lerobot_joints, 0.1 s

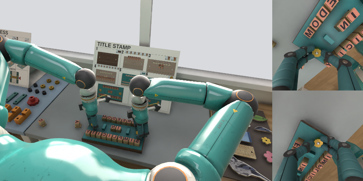R joints 114 60 -72 126 -85 89 56, 396 -93 848, 1 0 -100, -81 -59 0, 14, tips 0 -16 145, 12 15 146, -12 15 146. L joints 134 63 -96 129 -79 72 -52, 388 101 847, 1 0 -100, -79 -61 -1, 14, tips 0 16 145, 12 -15 145, -12 -15 145. Torso joints 355. Base. Camera -77 -196 1451, 76 19 -63, 25 -97 1
{"right_j1.pos": 113.5, "right_j2.pos": 59.9, "right_j3.pos": -71.9, "right_j4.pos": 126.2, "right_j5.pos": -84.5, "right_j6.pos": 89.2, "right_j7.pos": 56.0, "right_grip.pos": 11, "right_thumb_x.pos": 0.0, "right_thumb_y.pos": -16.4, "right_thumb_z.pos": 144.7, "right_index_x.pos": 11.5, "right_index_y.pos": 14.5, "right_index_z.pos": 145.6, "right_middle_x.pos": -11.5, "right_middle_y.pos": 15.4, "right_middle_z.pos": 145.6, "left_j1.pos": 133.7, "left_j2.pos": 63.0, "left_j3.pos": -96.4, "left_j4.pos": 128.7, "left_j5.pos": -78.8, "left_j6.pos": 72.2, "left_j7.pos": -52.1, "left_grip.pos": 11, "left_thumb_x.pos": 0.0, "left_thumb_y.pos": 16.1, "left_thumb_z.pos": 144.6, "left_index_x.pos": 11.5, "left_index_y.pos": -15.4, "left_index_z.pos": 145.3, "left_middle_x.pos": -11.5, "left_middle_y.pos": -14.9, "left_middle_z.pos": 145.4, "t1.pos": 354.6, "forward.pos": 0.0, "left.pos": 0.0, "turn_left.pos": 0.0}

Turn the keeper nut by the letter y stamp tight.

{"right_j1.pos": 114.4, "right_j2.pos": 60.3, "right_j3.pos": -73.2, "right_j4.pos": 126.0, "right_j5.pos": -83.7, "right_j6.pos": 88.5, "right_j7.pos": 82.5, "right_grip.pos": 0, "right_thumb_x.pos": 0.0, "right_thumb_y.pos": -4.3, "right_thumb_z.pos": 139.7, "right_index_x.pos": 11.5, "right_index_y.pos": 7.5, "right_index_z.pos": 142.6, "right_middle_x.pos": -11.5, "right_middle_y.pos": 7.2, "right_middle_z.pos": 142.4, "left_j1.pos": 132.2, "left_j2.pos": 63.2, "left_j3.pos": -94.8, "left_j4.pos": 128.8, "left_j5.pos": -79.4, "left_j6.pos": 73.0, "left_j7.pos": -79.3, "left_grip.pos": 0, "left_thumb_x.pos": 0.0, "left_thumb_y.pos": 2.1, "left_thumb_z.pos": 139.6, "left_index_x.pos": 11.5, "left_index_y.pos": -5.2, "left_index_z.pos": 142.1, "left_middle_x.pos": -11.5, "left_middle_y.pos": -4.9, "left_middle_z.pos": 142.4, "t1.pos": 355.4, "forward.pos": -0.1, "left.pos": 0.2, "turn_left.pos": 0.0}
